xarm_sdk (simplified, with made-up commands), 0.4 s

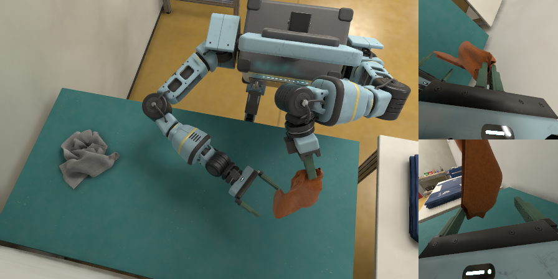R 582 4 968, 43 90 -10, 90 -43 2, 110. L 574 84 1275, 55 40 -73, 74 18 65, 6. Base. Camera 901 -79 2106, -40 -12 -91, -21 98 -4
right.set_servo_cartesian([581.6, 3.7, 967.7, 166.6, -83.8, 77.8])
right.set_gripper_position(850)
left.set_servo_cartesian([574.0, 84.3, 1274.8, 138.5, -11.4, 113.8])
left.set_gripper_position(50)
base.move(0.0, 0.0, 0.0)

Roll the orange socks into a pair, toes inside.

right.set_servo_cartesian([581.5, 3.7, 968.4, 166.3, -83.8, 78.1])
left.set_servo_cartesian([566.6, 69.5, 1274.8, 138.7, -11.3, 113.8])
left.set_gripper_position(54)
base.move(0.2, 0.0, 0.0)
